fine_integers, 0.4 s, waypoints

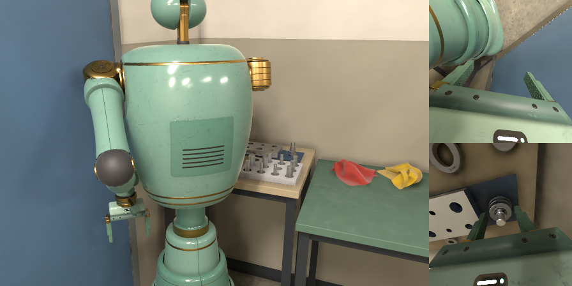R 618 -254 907, 8 -6 -99, 64 77 0, 58. L 34 206 774, 0 0 -100, 0 100 0, 110. Base. Camera -1053 256 1448, 90 -29 -31, -31 -95 0
61840,-25430,90678,10385,28644,-510,5811,3357,20553,77446,-30,-31373,7,11000,0,0,0

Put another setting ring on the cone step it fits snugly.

56091,-23886,92600,10390,28654,-499,5811,3341,20544,77455,-31,-31376,4,11000,3,2,0
